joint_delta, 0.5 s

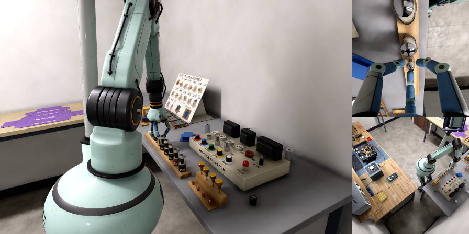R joints -55 28 127 -17 22 -75, 202 317 67, 0 -1 -100, -83 56 0, 27, tips 0 -21 147, 19 11 147, -18 10 147. Torso joints 284. Base. Camera -104 -574 493, 39 86 -33, 90 -43 -5

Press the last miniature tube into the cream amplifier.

R502524499480476519475t500508500i492495499m507496499 B500500500
